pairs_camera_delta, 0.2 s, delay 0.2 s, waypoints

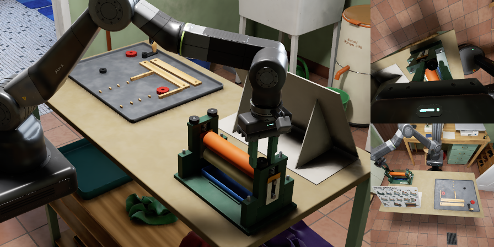R 175 82 1226, 1 86 51, -93 20 -31, 35. Base. Camera 890, -1 -86 -51

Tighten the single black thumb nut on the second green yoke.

rotation rx=-0.5 ry=-41.3 rz=-24.7 | base forward=+0 left=+0 turn_left=+0.0
